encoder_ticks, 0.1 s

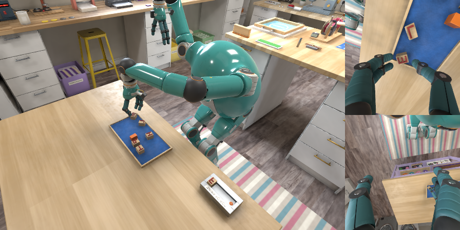R joints 49 144 28 109 -25 103 138, 292 -231 303, 0 0 -100, 0 100 0, 126, tips 0 -75 146, 12 74 147, -12 74 147. L joints 135 38 -84 75 -74 90 92, 563 -9 62, -1 0 -100, 90 44 -1, 40, tips 0 29 145, 12 -28 147, -12 -28 147. Torso joints 300. Base. Camera 807 711 686, -41 -63 -66, -85 53 3
2610,3691,2365,3292,1768,3219,3616,126,0,-75,146,12,74,147,-12,74,147,3580,2483,1096,2901,1202,3076,3089,40,0,29,145,12,-28,147,-12,-28,147,300,0,0,2048

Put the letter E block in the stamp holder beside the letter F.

2610,3691,2364,3292,1768,3219,3616,126,0,-75,146,12,74,147,-12,74,147,3577,2482,1096,2902,1200,3070,3091,39,0,29,145,12,-28,147,-12,-28,147,300,0,0,2048
